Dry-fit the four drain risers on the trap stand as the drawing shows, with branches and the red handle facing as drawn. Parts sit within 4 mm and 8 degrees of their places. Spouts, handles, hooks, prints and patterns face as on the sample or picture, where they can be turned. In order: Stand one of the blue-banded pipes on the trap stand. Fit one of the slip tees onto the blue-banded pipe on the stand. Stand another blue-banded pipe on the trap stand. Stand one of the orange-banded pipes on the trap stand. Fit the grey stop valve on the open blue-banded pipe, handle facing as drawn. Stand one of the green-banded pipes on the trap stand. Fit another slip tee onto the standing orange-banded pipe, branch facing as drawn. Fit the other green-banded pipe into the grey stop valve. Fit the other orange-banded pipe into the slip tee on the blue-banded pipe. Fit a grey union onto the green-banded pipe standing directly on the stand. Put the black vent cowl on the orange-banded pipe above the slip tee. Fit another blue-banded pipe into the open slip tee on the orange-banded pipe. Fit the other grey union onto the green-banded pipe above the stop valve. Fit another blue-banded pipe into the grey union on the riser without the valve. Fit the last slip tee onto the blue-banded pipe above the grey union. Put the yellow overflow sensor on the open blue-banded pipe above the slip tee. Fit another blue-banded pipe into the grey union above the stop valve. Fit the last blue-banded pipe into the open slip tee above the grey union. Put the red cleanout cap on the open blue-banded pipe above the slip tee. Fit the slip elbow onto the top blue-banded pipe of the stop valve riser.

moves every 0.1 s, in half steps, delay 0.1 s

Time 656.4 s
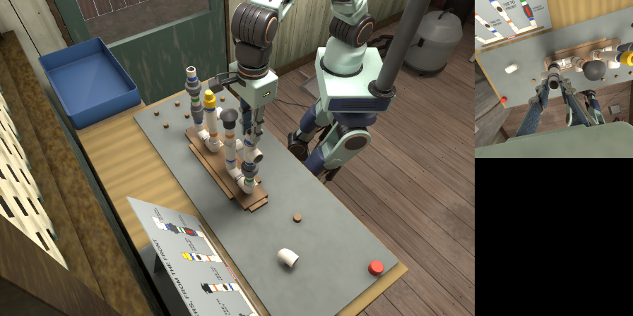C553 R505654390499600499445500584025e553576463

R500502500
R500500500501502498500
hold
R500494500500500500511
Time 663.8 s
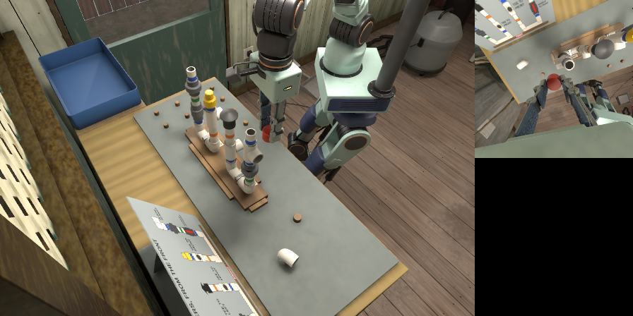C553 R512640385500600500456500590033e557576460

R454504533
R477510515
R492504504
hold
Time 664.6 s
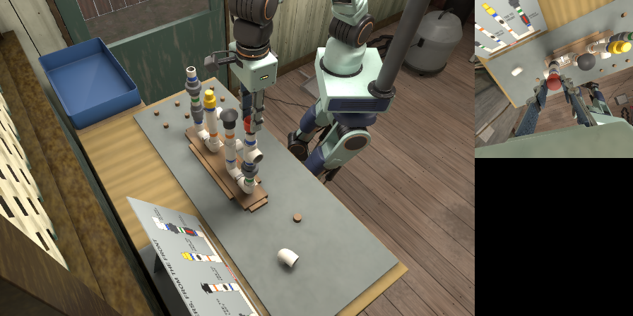C553 R505644390499600500457500590033e555575462

R500518500
R500516500502500501500
R500514500
R501516498
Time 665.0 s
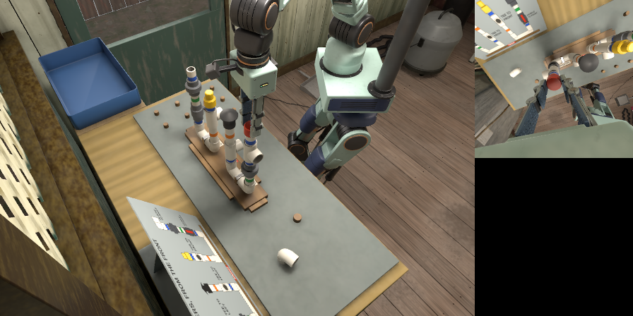C553 R505647389499600500457499590033e555575462

R500520500
R500526500
R500530500
R500532500
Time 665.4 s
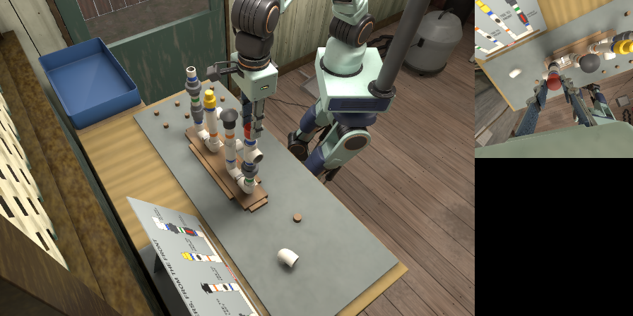C553 R505649390498600500457500590033e555575462

R500536500
R500538500
R500536500
R500532500
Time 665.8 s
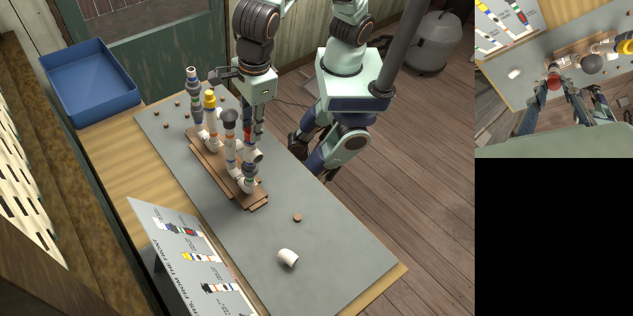C553 R505652390498600499457500590033e555575462

hold
hold
R500516500
R500504500502500497525
R500500500
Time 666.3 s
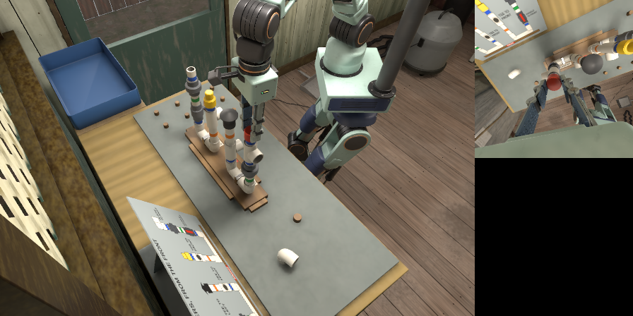C553 R505652390498600499457500590033e555575462

hold
hold
hold
hold
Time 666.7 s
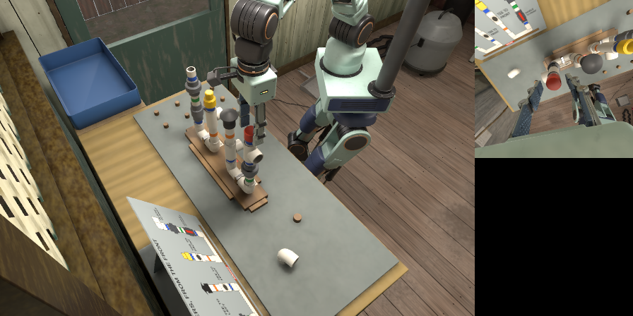C553 R505652390499600500457499590058e555576462

R500496500
R500470500500504500500
R502442494500510500500
R513430472500522500500
R524442446500532500500
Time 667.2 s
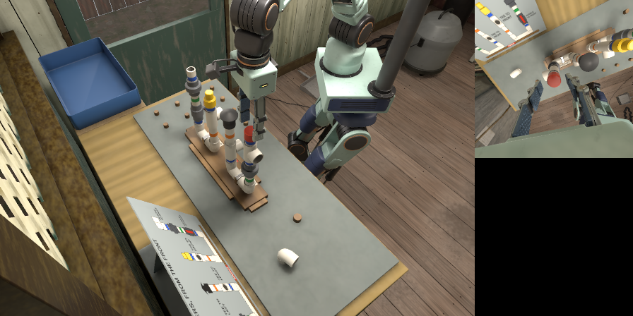C553 R505645389499600500460499592058e555575462

R534480421500536500500
R538518409500538500500
R539546408500538500500
R538558409500538500500
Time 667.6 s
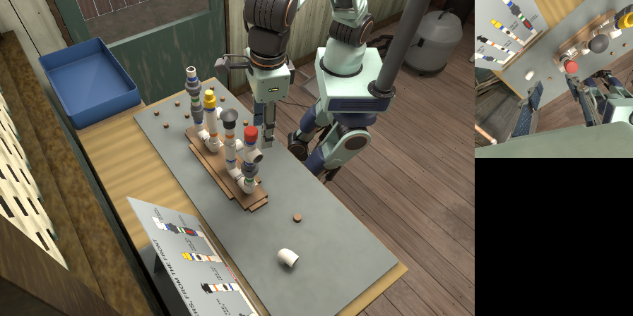C553 R513641372499600500489500599058e555585446

R535564417500538500500
R534570421500536500500
R531574426497536500500
R529580432497536500500
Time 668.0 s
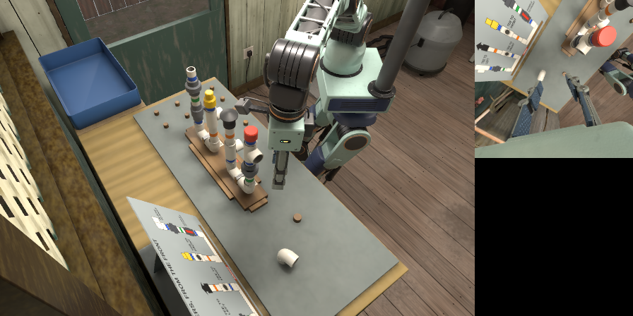C553 R520653356499600501513499599058e556595434

R525588441497536500500
R521594451499536502500
R516598460499538502500
R514602466498538499500
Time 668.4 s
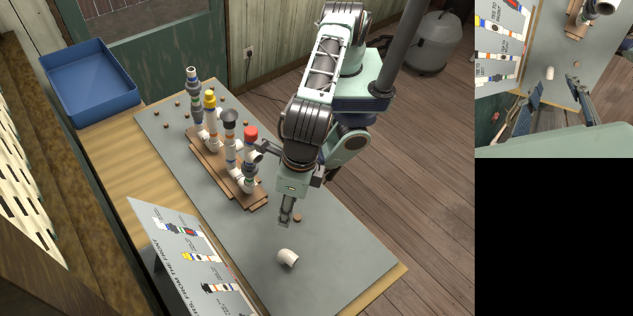C553 R526674342498600501543500590058e558610422

R510606475498536499500
R504602484499534502500
R504584491499530502500
R501564496497522500500
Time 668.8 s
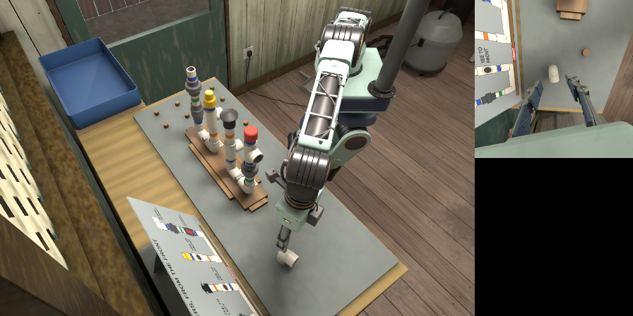C553 R527696337499600501565500576058e559619418

R500534497497512500500
R500512500
R500500500500500500500
hold
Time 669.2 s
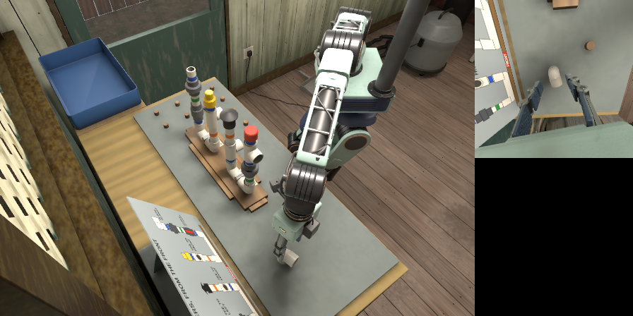C553 R528703337499600500571501570058e559619418

hold
R500520500500498500500
R500542500501496498500
R500560500
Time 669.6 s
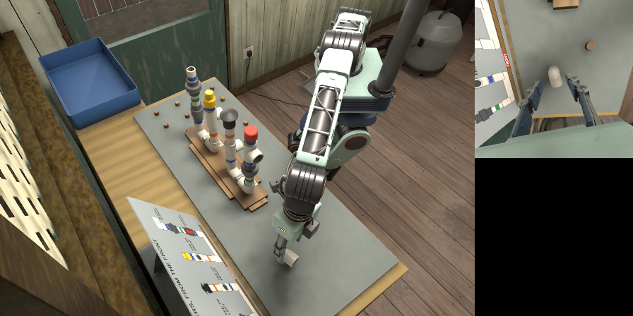C553 R527706337499600500571501571058e558622417

R498560499
R499546502
R500528500
R500512500
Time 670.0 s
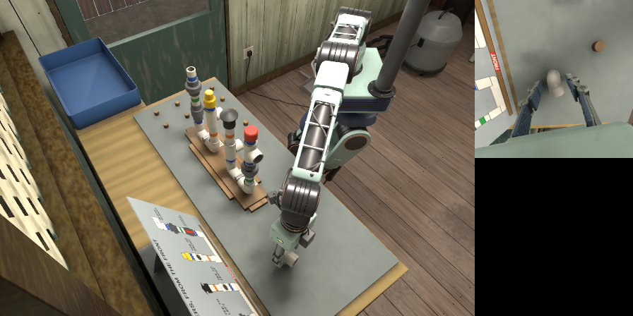C553 R527716337499600501570500571058e558626416

hold
hold
R500500500500500500460
R500500500500500500460
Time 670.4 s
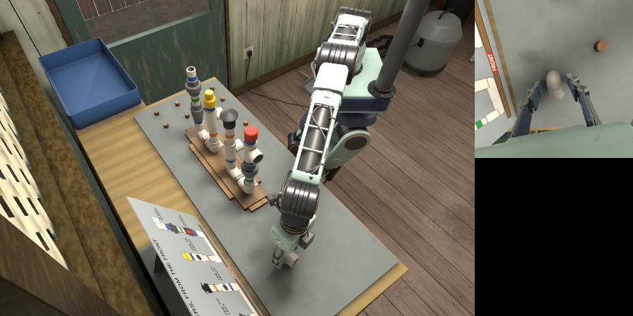C553 R527718337499600501570500571058e558626416

R500500500500500500460
R500500500500500500460
R500500500500500500465
hold
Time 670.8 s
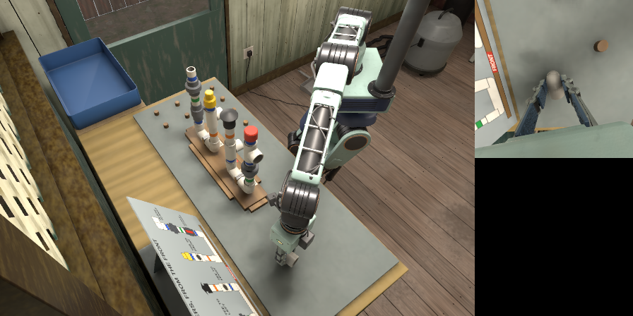C553 R527718337499600500570500571034e558626416

hold
hold
R500470500500494500500
R499440502500488500500
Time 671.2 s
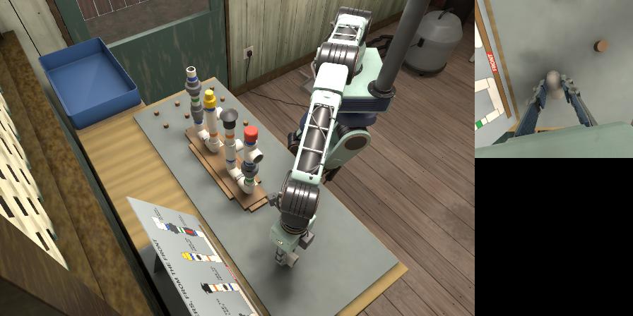C553 R527717337499600501570500572034e558625416

R495420504500476500500e494464518
R493422507500466500500e490466517
R486426512500462500500
R483428517500462500500
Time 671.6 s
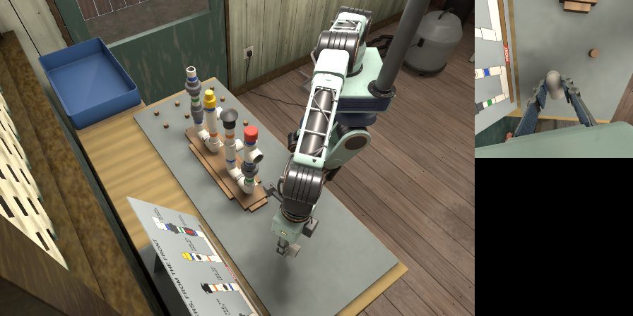C553 R526701338499600500554501584034e556617420

R475430524501462498500
R467434528501462498500
R461440534500462500500
R459444537500462500500
